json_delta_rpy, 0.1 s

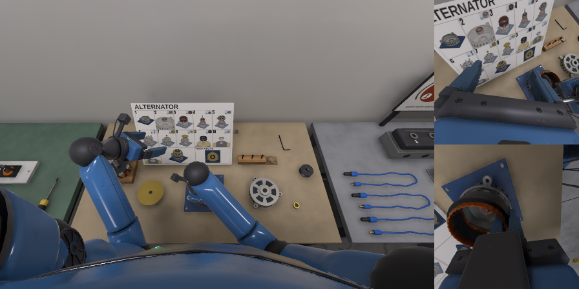R 328 84 90, -1 0 -100, -100 8 1, 15. L 456 263 267, 60 -38 -71, -53 -85 0, 94. Base. Camera 100 5 848, 53 4 -84, 8 -100 0

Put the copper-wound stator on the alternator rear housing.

{"right": {"position": {"x": 0.6, "y": -0.4, "z": -2.1}, "grip": 0.00}}
